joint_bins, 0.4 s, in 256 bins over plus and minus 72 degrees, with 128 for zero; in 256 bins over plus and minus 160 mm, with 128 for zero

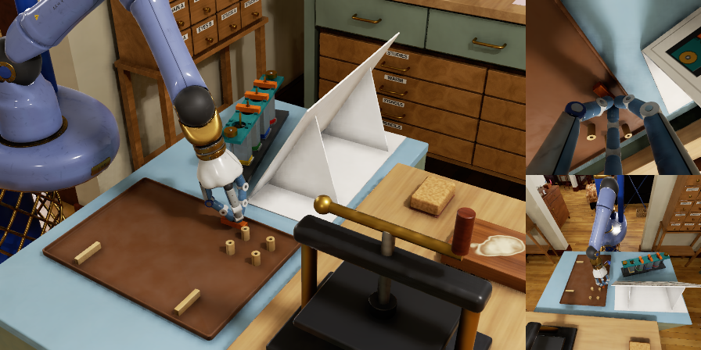R joints -28 45 -35 100 53 38 -63, 595 49 835, 22 11 -97, 87 43 25, 3, tips 0 -9 146, 8 5 146, -9 5 147. Torso joints 507. Base. Camera 1264 -802 1660, -48 68 -56, 83 56 -3

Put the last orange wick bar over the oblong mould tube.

127 121 128 142 132 122 119 7 128 128 128 128 128 128 128 128 128 128 128 128 128
